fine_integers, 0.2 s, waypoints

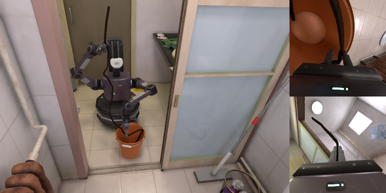R 477 -64 1100, 80 33 51, 60 -52 -61, 4. L 597 72 291, 50 -3 -87, 87 -1 50, 30. Camera 1818 22 1556, -82 13 -56, 13 99 4
47670,-6380,110012,-11883,2418,-17604,378,59656,7179,29108,19375,19041,4853,3004

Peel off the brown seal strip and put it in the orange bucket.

47715,-6368,109996,-11733,2406,-17657,41,59591,7149,29118,19372,19039,4940,3002
